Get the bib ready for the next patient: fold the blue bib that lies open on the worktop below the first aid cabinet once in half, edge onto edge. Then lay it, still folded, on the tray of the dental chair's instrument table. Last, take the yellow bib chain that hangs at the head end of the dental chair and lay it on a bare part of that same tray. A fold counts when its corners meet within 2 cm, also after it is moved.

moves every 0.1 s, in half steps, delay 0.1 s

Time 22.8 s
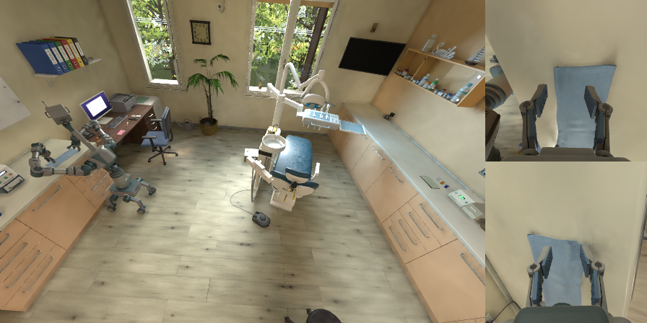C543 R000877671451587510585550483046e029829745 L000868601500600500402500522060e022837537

hold
hold
R498500502
R496500502
R494500503
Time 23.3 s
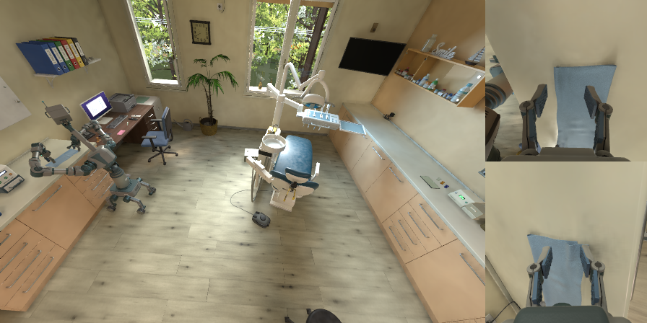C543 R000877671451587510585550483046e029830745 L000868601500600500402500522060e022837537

R490500503
R488500503
R490500503
R492498503
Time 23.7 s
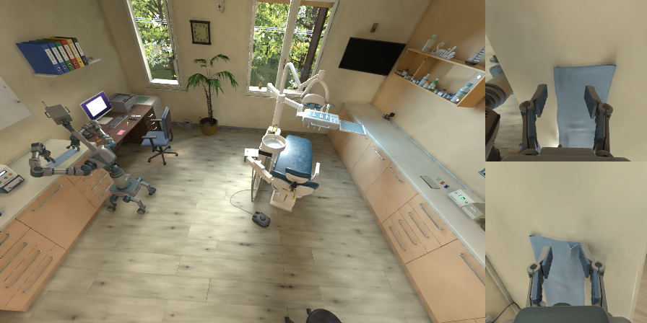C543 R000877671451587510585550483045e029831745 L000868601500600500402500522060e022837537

R494498503
hold
hold
hold
R498482500500500500500
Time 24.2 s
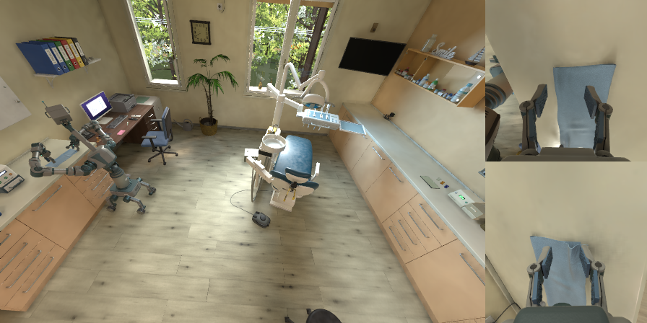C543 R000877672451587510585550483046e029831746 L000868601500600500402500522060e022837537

R496468498500500496500
R496472496496500484500
R496486496493500473500
R492494497493500467500
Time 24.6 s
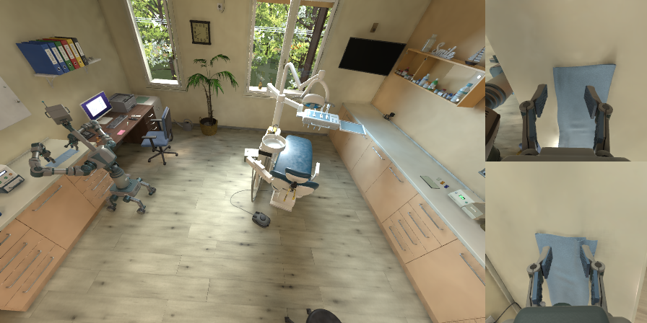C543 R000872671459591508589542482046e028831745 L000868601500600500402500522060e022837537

R489496495493500465500
R491498493493500465500
R491498495493500465500
R492498497493500469500e478516484
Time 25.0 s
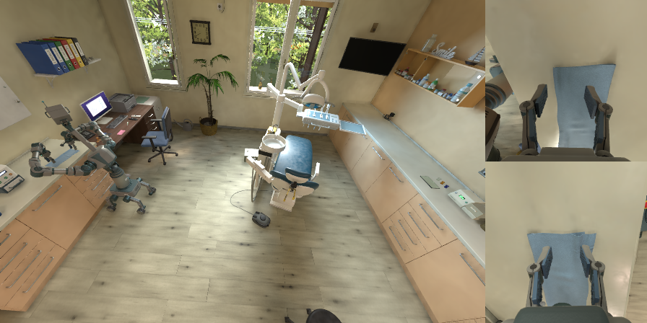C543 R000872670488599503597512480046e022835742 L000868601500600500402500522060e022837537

R494498497494500477500
R498496498497500488500
R502496500500500496500
hold
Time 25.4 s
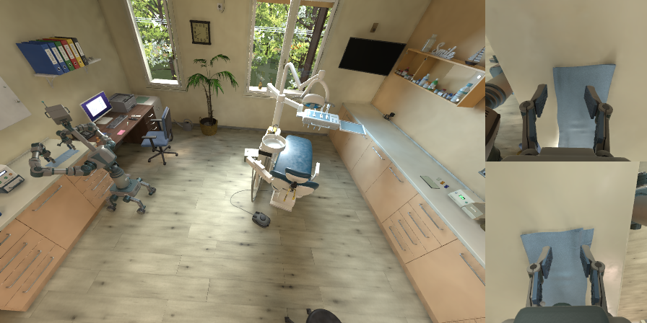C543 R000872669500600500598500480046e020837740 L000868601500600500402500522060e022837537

hold
R510500501501500512460
R518502502504500524460
R524500504507500531460
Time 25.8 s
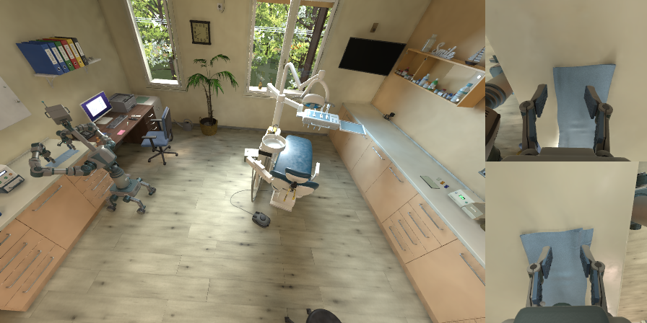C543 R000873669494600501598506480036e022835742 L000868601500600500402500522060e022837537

R526500503507500535472
R526502501508498537500
R526502501508498537500
R526502501507500535500e520478504
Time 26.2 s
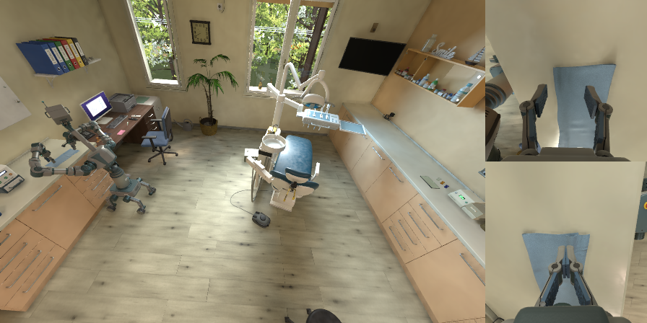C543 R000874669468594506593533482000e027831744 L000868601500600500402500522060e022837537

R524502504505500534500e520478500
R522504502505500530500
R520510502504500522500
R512518501503500512500
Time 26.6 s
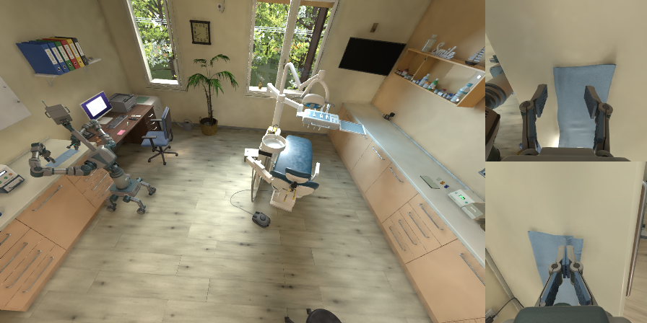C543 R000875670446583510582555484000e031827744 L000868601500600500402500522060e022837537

R504520502
R502514502
hold
hold
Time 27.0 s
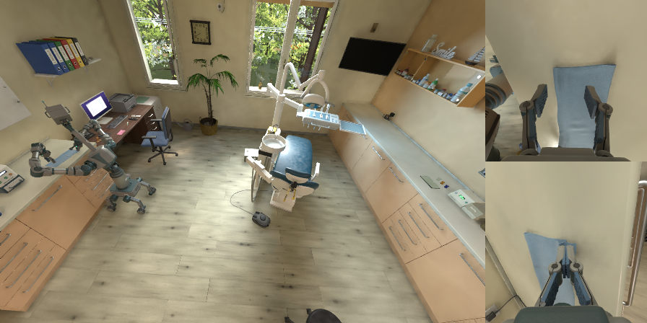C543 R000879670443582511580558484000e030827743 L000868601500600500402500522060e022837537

hold
R502496500
hold
R502496500
R502496500
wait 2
R502500500
R502504500
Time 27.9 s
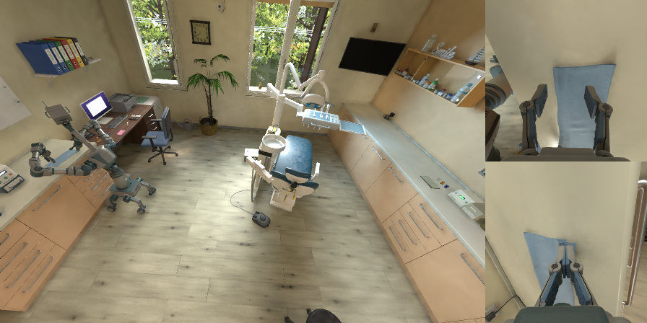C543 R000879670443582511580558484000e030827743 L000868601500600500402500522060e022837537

R502504502
R502502502
R502502502
R498502502
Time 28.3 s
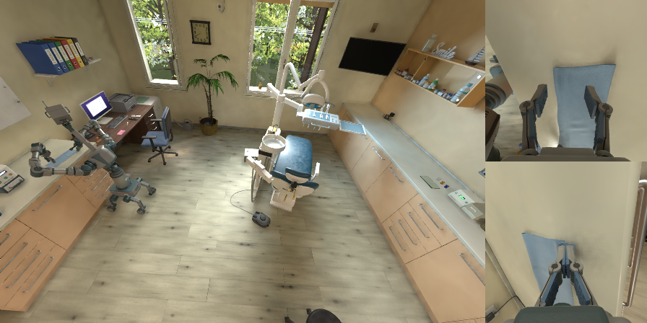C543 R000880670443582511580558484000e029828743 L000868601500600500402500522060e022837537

R494502503
R490502503
R490500505
R490500505
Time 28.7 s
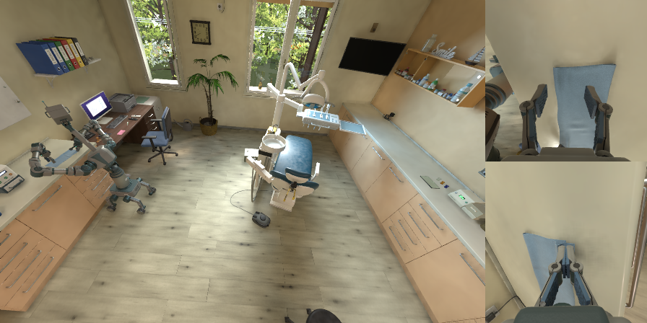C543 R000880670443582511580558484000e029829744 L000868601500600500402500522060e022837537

R490502505
R490500503
R492500503
hold
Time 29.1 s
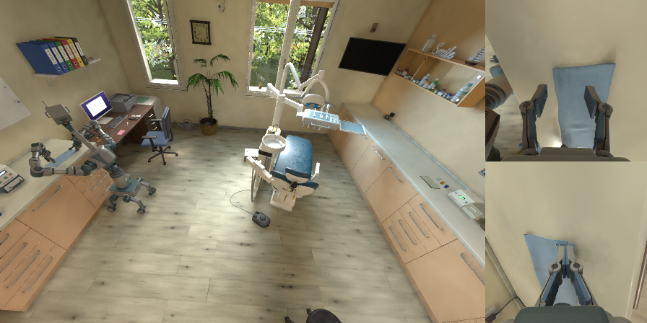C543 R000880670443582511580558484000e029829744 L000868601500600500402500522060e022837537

hold
hold
R500502502499500492500
R498502502496502478500
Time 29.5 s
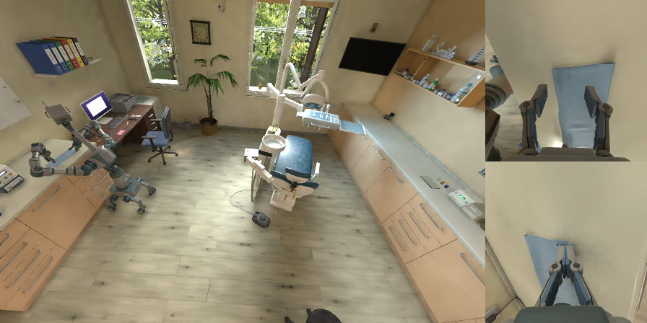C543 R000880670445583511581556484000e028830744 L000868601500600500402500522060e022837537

R496504502495502468500
R494504503493500465500
R496504502492500463500
R496504504492500463500
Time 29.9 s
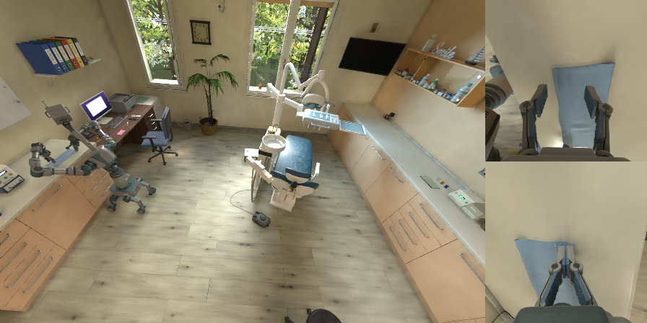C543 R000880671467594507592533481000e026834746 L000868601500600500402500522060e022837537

R496504502493500465500
R496504502493500467500
R496502502495500472500
R498502502496500480500
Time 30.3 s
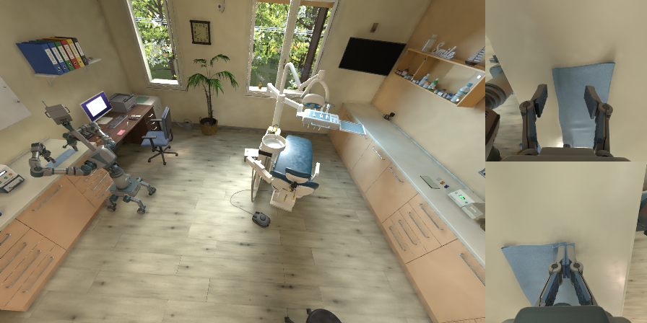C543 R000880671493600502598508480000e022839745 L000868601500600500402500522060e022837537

R500502502497500488500
hold
hold
L500500500500498500486
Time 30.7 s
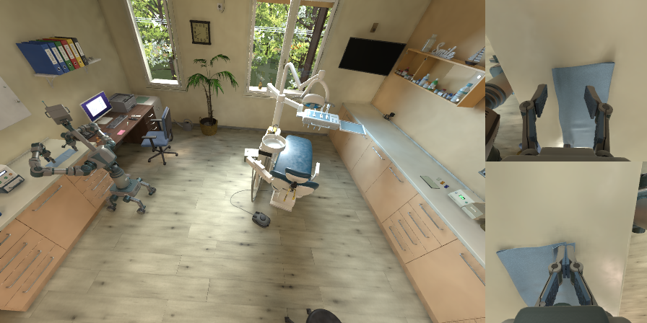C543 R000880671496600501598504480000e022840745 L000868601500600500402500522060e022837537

L494520503500494500500
L488542505500490500500
L488548505502490500500
L490544505502490500500
